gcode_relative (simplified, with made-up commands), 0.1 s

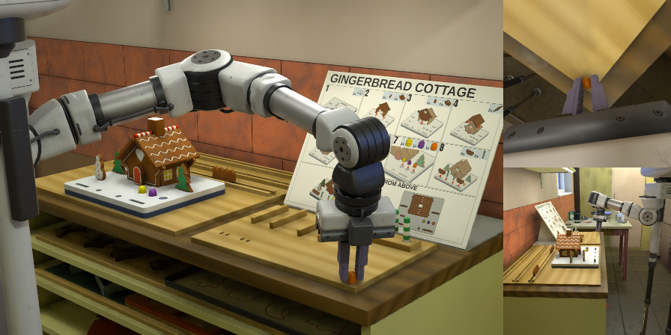R 446 -530 880, 19 15 -97, 64 -77 0, 14. Base. Camera -602 -1051 1360, 80 54 -26, 55 -83 -2

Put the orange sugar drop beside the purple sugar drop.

G91 G1 X3.1 Y11.1 Z9.7 A0.0 B0.0 C1.0 S7.7
